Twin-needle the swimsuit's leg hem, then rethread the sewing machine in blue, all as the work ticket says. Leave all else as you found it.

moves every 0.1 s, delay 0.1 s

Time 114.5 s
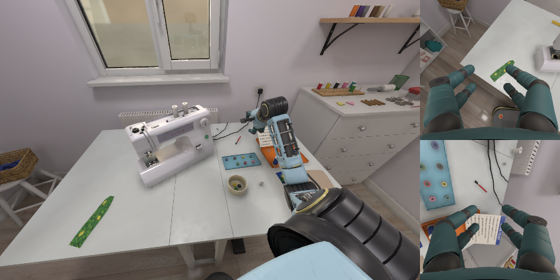C540 R548597398496573568486432572041t518471631i519528631m481529631r481472631e568608307 L380575277460577550578500563051t519534631i519467631m481467631r481533631e384550177 E466540

R439472502504516522500
R439472502502517523500
R439472503500517524500
R439472504497517525500
R439473505494518526500
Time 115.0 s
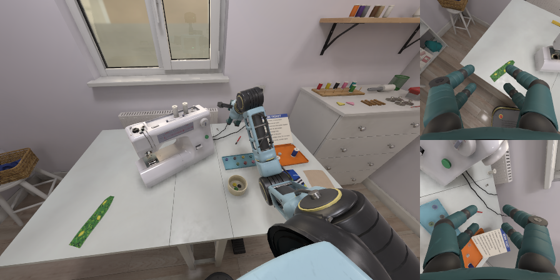C540 R523585399490568572525431568042t518471631i519529631m481529631r481471631e548605316 L380575277460577550578500563051t519534631i519467631m481467631r481533631e384550177 E466540

R439473505491518527500
R439473506489518528500
R439474506487518529500
R439474507486519530500
R439474507485519531500
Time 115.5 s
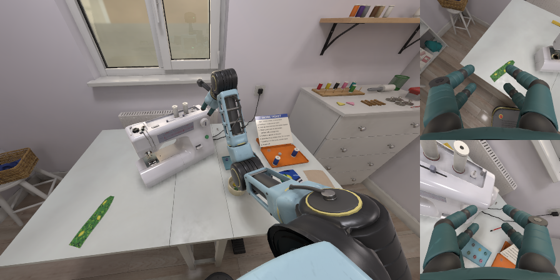C540 R497575402481573566566460564042t518471631i519529631m481529631r481471631e525592322 L380575277460577550578500563051t519534631i519467631m481467631r481533631e384550177 E466540

R444476506486517529500
R452480505488515525500
R466486504492511518500
R481492502
R493497501499502505500
